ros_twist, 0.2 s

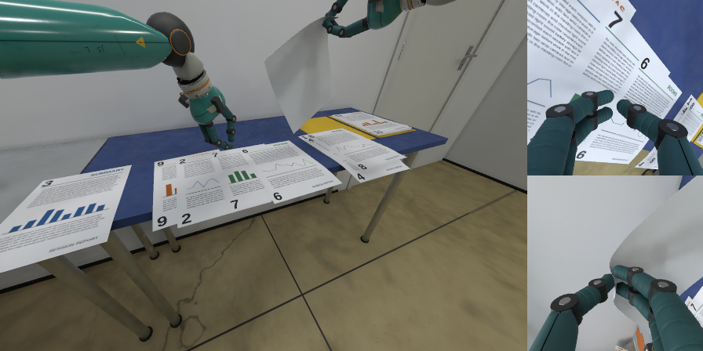R 757 -165 1107, 76 63 -17, -12 -12 -99, 0, tips 0 -7 147, 12 5 148, -12 6 148. L 644 97 844, 36 -24 -90, 77 -48 43, 3, tips 0 11 145, 12 -10 147, -12 -10 147. Base. Head 0 35. Camera 196 0 1040, 82 0 -57, 0 -100 0

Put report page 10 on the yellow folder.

right_twist: {linear: {x: 0.000, y: 0.000, z: 0.000}, angular: {x: 0.00, y: 0.00, z: 0.00}}
right_gripper: {position: 0.001}
right_thumb: {thumb_x: 0.000, thumb_y: 0.000, thumb_z: 0.000}
right_index: {index_x: 0.000, index_y: 0.000, index_z: 0.000}
right_middle: {middle_x: 0.000, middle_y: 0.000, middle_z: 0.000}
left_twist: {linear: {x: 0.000, y: 0.000, z: 0.000}, angular: {x: 0.00, y: 0.00, z: 0.00}}
left_gripper: {position: 0.004}
left_thumb: {thumb_x: 0.000, thumb_y: 0.000, thumb_z: 0.000}
left_index: {index_x: 0.000, index_y: 0.000, index_z: 0.000}
left_middle: {middle_x: 0.000, middle_y: 0.000, middle_z: 0.000}
cmd_vel: {linear: {x: 0.005, y: -0.006}, angular: {z: 0.00}}
head: {pan: 0.00, tilt: 0.00}
